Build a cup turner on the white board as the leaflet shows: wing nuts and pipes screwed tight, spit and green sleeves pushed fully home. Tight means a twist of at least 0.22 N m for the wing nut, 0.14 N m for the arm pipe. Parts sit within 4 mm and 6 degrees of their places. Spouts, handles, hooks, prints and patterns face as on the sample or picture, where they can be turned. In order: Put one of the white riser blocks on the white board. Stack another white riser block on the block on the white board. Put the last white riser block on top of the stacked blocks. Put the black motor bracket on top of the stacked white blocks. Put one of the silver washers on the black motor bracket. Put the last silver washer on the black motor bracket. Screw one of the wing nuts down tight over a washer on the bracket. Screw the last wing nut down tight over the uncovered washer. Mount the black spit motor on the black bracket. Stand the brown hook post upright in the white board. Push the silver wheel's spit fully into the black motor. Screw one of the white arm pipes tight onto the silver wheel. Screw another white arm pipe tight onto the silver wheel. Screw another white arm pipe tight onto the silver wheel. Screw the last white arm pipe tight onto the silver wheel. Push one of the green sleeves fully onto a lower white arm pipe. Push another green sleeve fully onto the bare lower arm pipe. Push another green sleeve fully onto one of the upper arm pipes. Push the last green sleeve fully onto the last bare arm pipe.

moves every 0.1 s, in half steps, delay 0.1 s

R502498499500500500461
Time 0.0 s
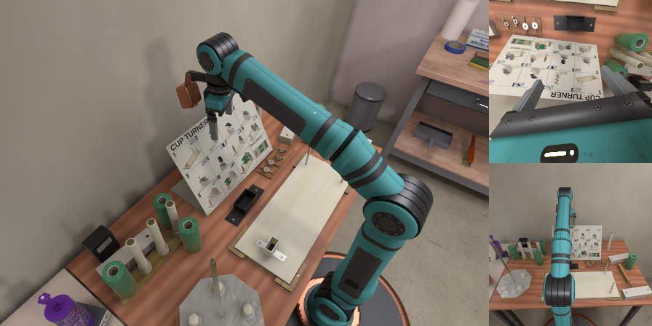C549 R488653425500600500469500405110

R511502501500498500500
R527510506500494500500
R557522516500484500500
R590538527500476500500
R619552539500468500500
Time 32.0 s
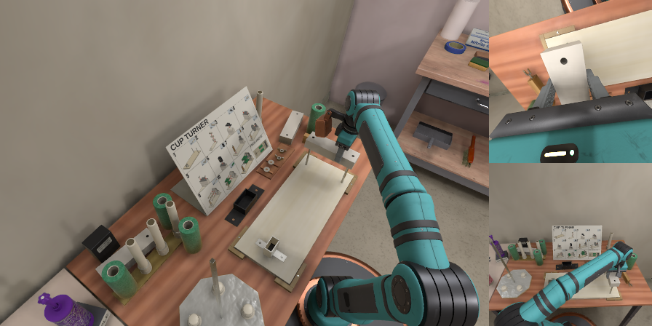C549 R594699437499600501442500419056

R503500500
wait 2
R503506500
R503512500
R502526499
R502540499
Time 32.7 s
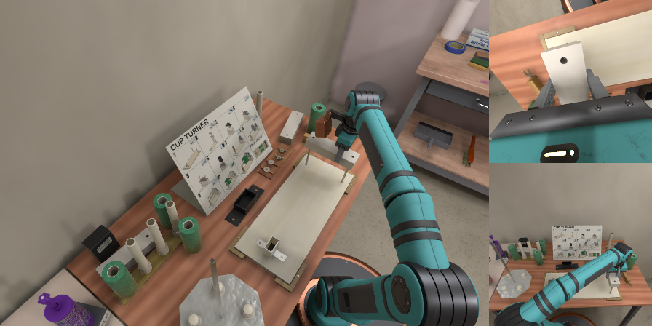C549 R594700437499600501442500419056

R500550500
R501560502
R500562500
R501554502
R500538500
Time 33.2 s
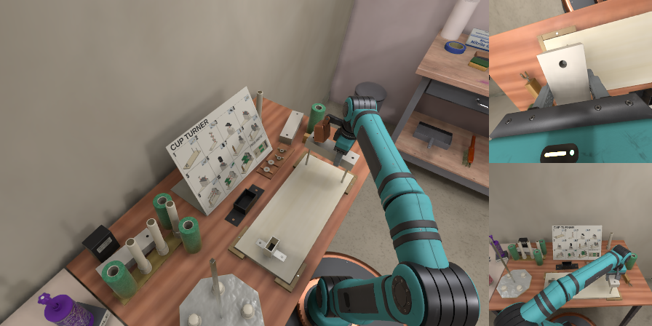C549 R594706437499600500442500419056

hold
hold
hold
hold
hold
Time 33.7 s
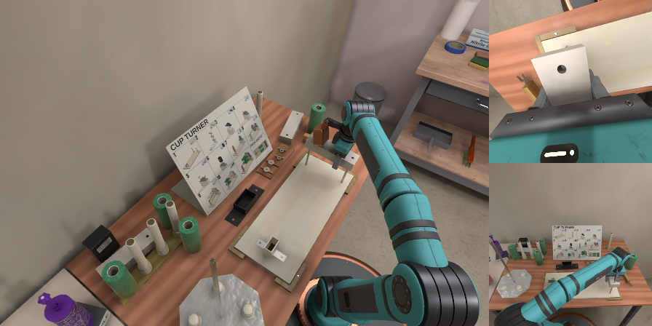C549 R594709437499600500442500419056

R503510500
R503506500
R503502500
R503498500
hold
hold
hold
R502498499500500500510
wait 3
R502496499
R503492500501500502500
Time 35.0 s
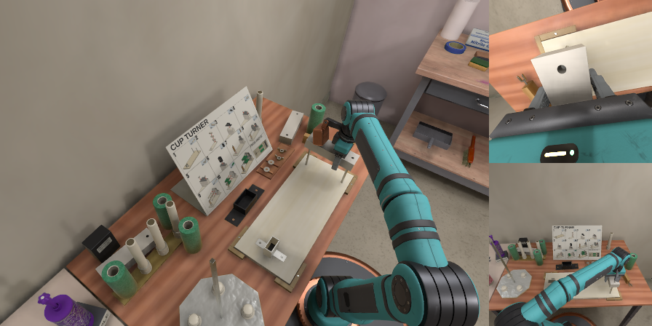C549 R594709437500600500442500419066

R501484502503500503500
R502474499504500505500
R502466499504500507500
R502462499504500507500
R502466499504500507500
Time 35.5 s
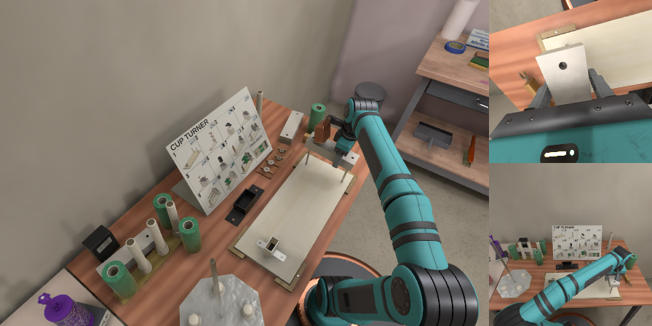C549 R594705437497600502442500419066

R502472499
R502480499
R500488500501500502500
hold
hold
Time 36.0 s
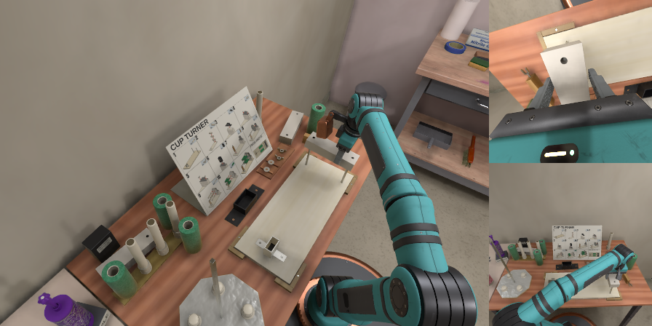C549 R594701437494600503442499419066

hold
R503498500500500500460
R503498500500500500460
R503498500500500500460
R503498500500500500490
R503498500500500500490
R503498500500500500490
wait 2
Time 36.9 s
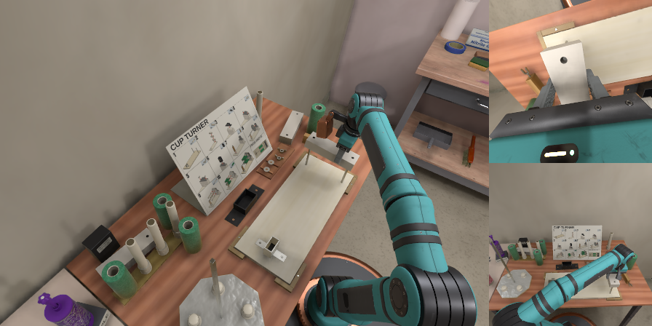C549 R594700437494600503442499419056

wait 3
R503496500499500498500
R503494500499500496500
R503490500498500494500
R503488500496500493500
R502488499496500493500
R502488499496500493500
R502488499
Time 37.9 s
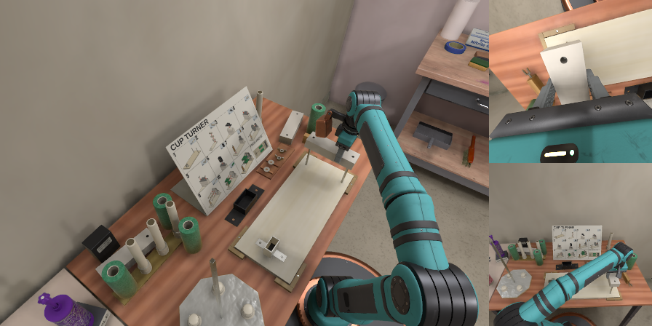C549 R594699437498600501442500419056

R502490499497500497500
R502492499
hold
hold
R503496500
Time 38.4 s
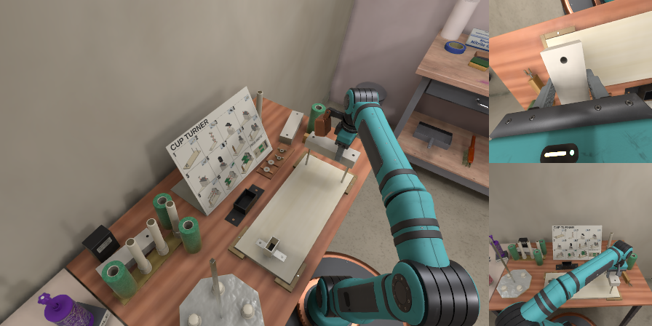C549 R594698437500600499442500419056

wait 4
R503496497
hold
hold
R503498497
hold
hold
hold
R502498499
R499500498
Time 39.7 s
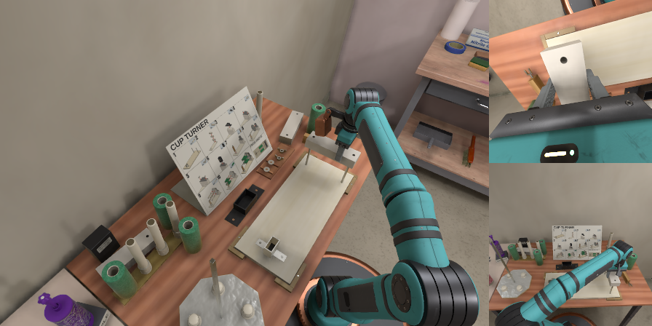C549 R594698437500600500442500419056

hold
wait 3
R502498499
R502500499
hold
R502500499
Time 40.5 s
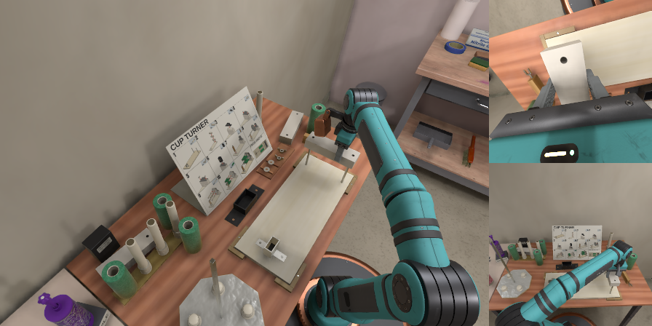C549 R593698437500600499442500419056

R502500499
R502502499
hold
R502502499
hold
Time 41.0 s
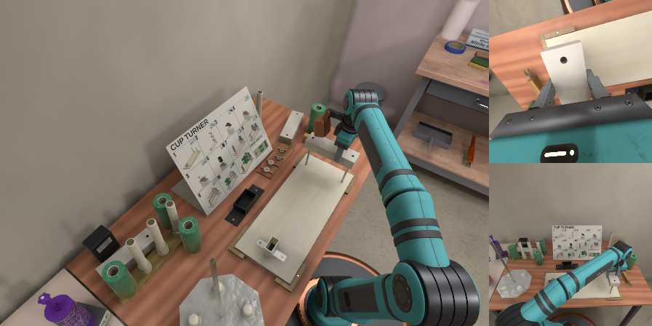C549 R593699437500600499442500419056

hold
hold
hold
R503504500
R503512500
R502526499
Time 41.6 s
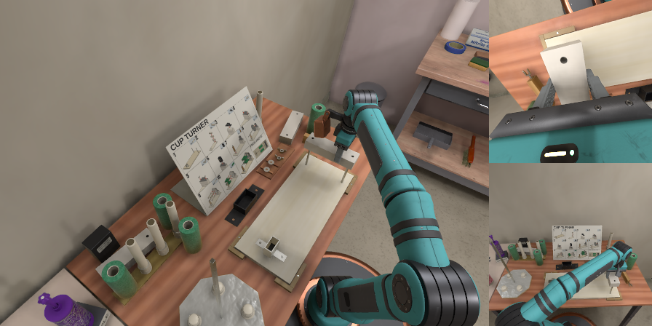C549 R593699437500600499442500419056

R502536499
R502544499
R502544499
R502538499
R502528499
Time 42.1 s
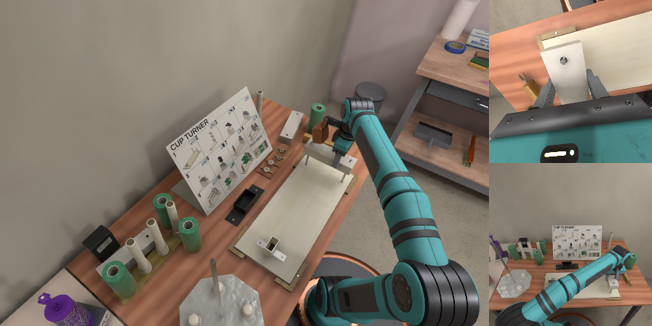C549 R593708437500600499442500419056

hold
hold
hold
hold
R502502499
R502506499
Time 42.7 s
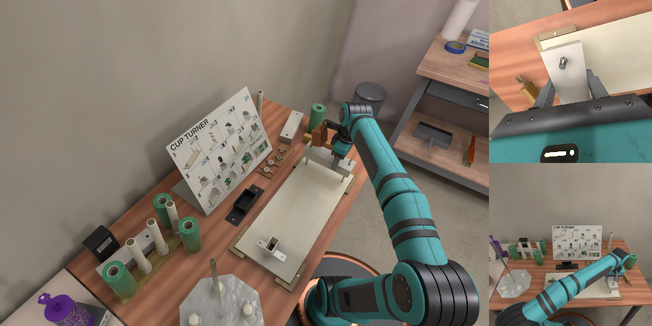C549 R593711437500600499442500419056

R502516499
R502524499
R502534499
R502540499
R502542499
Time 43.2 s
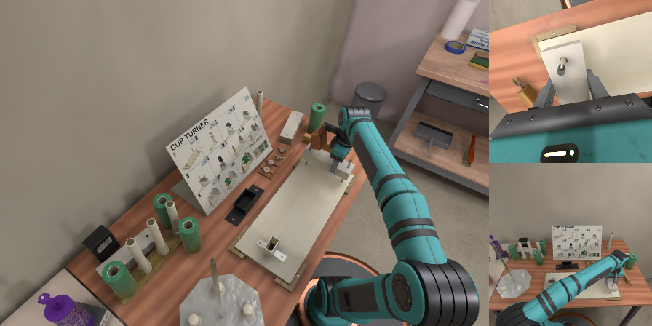C549 R593714437500600499442500419056

R502544499
R502542499
R502540499
R502534499
R502528499
